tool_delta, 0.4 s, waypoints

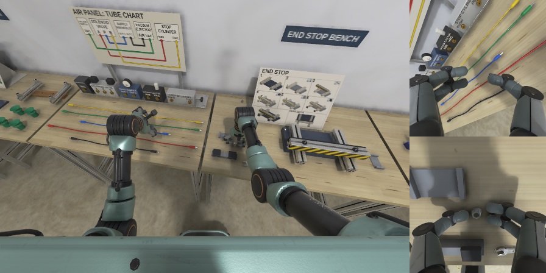R 168 720 462, 0 100 0, 99 0 -13, 28, tips 0 -23 129, 12 22 130, -12 22 131. L -252 535 463, -2 72 69, 53 60 -60, 32, tips 0 25 130, 12 -24 130, -12 -24 131. Base. Head 0 54. Camera 1572, 0 81 58, 100 0 0

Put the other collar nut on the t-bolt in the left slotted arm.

R500500500500500500489t500505500i500494500m500493500 L500500500500500500501t500500500i500500500m500500500 E499500
